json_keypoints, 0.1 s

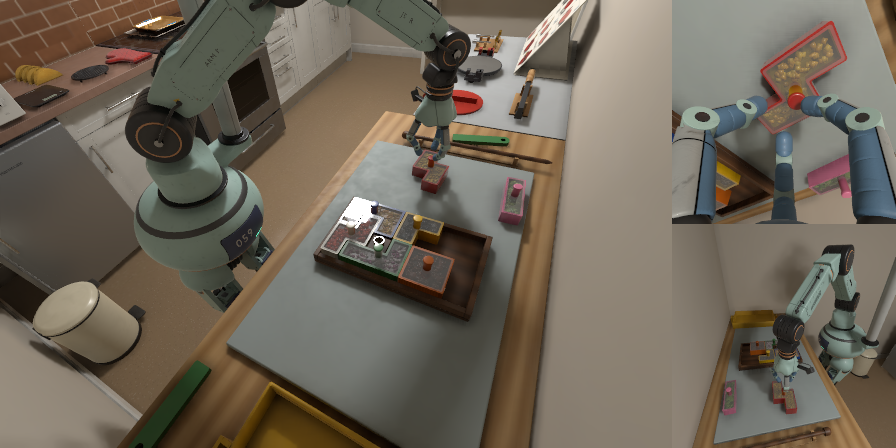R 457 377 106, 0 -1 -100, 93 37 -1, 37, tips 0 -26 147, 23 13 147, -23 13 146. Base. Camera 611 -338 609, -38 56 -74, 88 47 -10
{"arm": {"points": [457.7, 378.1, 225.6, 430.8, 366.0, 105.8, 483.4, 387.2, 105.3], "thumb": [0.0, -26.2, 146.9], "index": [22.7, 13.4, 146.8], "middle": [-22.9, 13.3, 146.5]}, "base": [0.0, 0.0, 0.000]}

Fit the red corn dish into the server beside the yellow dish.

{"arm": {"points": [461.1, 388.3, 218.3, 434.7, 377.1, 98.3, 487.7, 398.7, 98.2], "thumb": [0.0, -26.0, 146.4], "index": [22.8, 13.5, 146.8], "middle": [-23.5, 13.5, 146.6]}, "base": [-0.2, -0.2, 0.000]}
